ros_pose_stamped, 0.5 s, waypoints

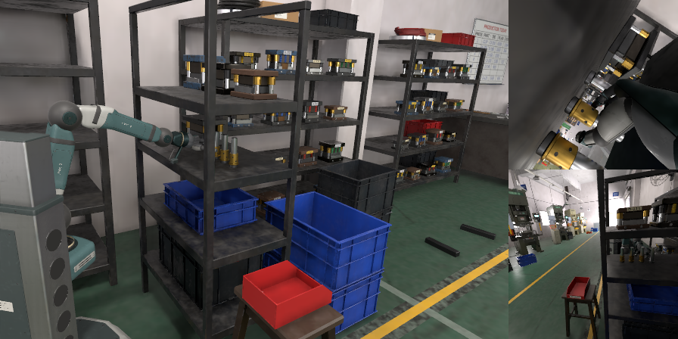R 544 -418 948, 24 -94 -24, 97 24 0, 34, tips 15 13 124, 15 81 125, 6 44 75. Camera -918 -824 1307, 95 15 -28, 17 -98 5
pose: {position: {x: 0.5440, y: -0.4184, z: 0.9483}, orientation: {x: 0.483, y: 0.621, z: -0.380, w: 0.486}}
gripper: {position: 0.0345}
thumb: {thumb_x: 0.0150, thumb_y: 0.0127, thumb_z: 0.1244}
index: {index_x: 0.0153, index_y: 0.0808, index_z: 0.1254}
middle: {middle_x: 0.0063, middle_y: 0.0435, middle_z: 0.0746}

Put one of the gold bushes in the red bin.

pose: {position: {x: 0.5441, y: -0.4182, z: 0.9482}, orientation: {x: 0.483, y: 0.621, z: -0.379, w: 0.487}}
gripper: {position: 0.0218}
thumb: {thumb_x: 0.0152, thumb_y: 0.0216, thumb_z: 0.1245}
index: {index_x: 0.0153, index_y: 0.0716, index_z: 0.1254}
middle: {middle_x: 0.0061, middle_y: 0.0440, middle_z: 0.0744}
